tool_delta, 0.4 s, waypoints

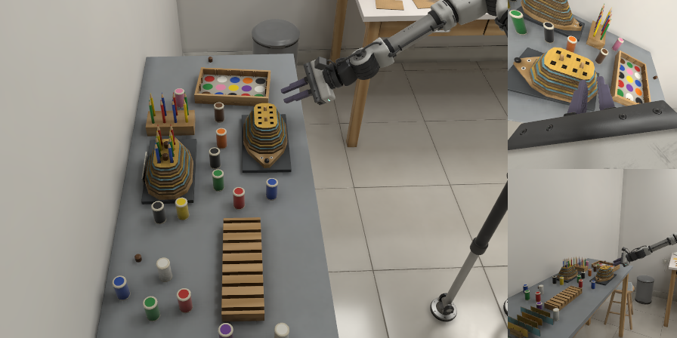R 92 908 1155, -87 49 4, -26 -53 81, 18. Base. Camera 1032, 0 72 69, 100 0 0

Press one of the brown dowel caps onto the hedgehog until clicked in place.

R492510500511491533500 B500500500
